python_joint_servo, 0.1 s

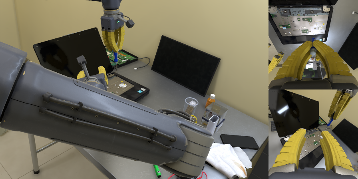R joints 61 35 -100 117 -17 -44 -93, 561 43 944, 64 74 -22, 77 -58 28, 47. L joints 82 22 -85 73 -129 98 -57, 727 100 983, 11 -10 -99, 98 20 9, 0. Camera 19 -612 1428, 65 53 -54, 68 -72 11
right.servo_j([1.057, 0.609, -1.740, 2.042, -0.294, -0.761, -1.627])
right.gripper.move(0.047)
left.servo_j([1.438, 0.379, -1.481, 1.278, -2.244, 1.710, -1.001])
left.gripper.move(0.000)

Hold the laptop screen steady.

right.servo_j([0.970, 0.480, -1.736, 2.137, -0.122, -1.164, -1.686])
right.gripper.move(0.046)
left.servo_j([1.461, 0.367, -1.521, 1.157, -2.205, 1.699, -1.199])
